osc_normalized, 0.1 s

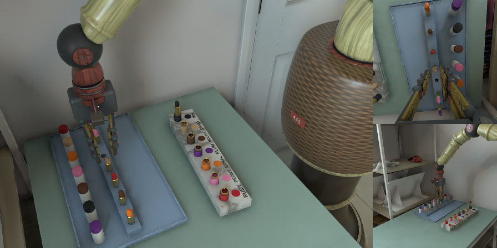R 737 -62 878, 0 0 -100, 100 -5 0, 28. Base. Camera 799 549 1480, -31 -68 -67, -91 42 0

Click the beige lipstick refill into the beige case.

[-0.002, 0.000, -0.046, 0.000, 0.000, 0.000, 0.58, 0.000, 0.000, 0.000]
